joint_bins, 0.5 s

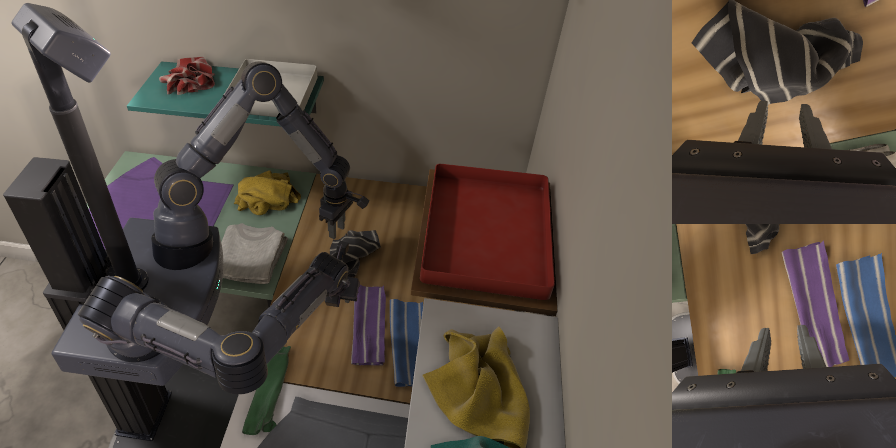R joints 16 76 62 89 -74 58 -22, 499 64 910, 3 42 -91, 100 -5 1, 31. L joints 32 41 10 101 -43 38 -13, 441 367 844, 0 0 -100, -39 -92 0, 37. Torso joints 565. Base. Camera 681 -927 2154, -13 70 -70, 99 16 -2

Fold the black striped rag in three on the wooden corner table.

128 128 128 128 128 128 128 71 131 142 117 122 124 114 166 92 128 128 128 128
